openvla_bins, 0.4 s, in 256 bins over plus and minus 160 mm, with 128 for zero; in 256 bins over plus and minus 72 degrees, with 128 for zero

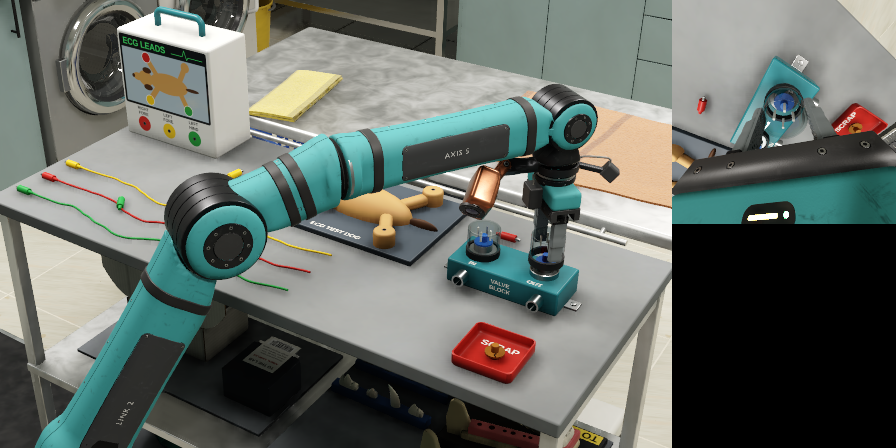R 341 32 1687, 1 86 51, 20 50 -85, 54. Camera 988, -1 -86 -51

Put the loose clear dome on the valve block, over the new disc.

128 134 131 128 128 128 101
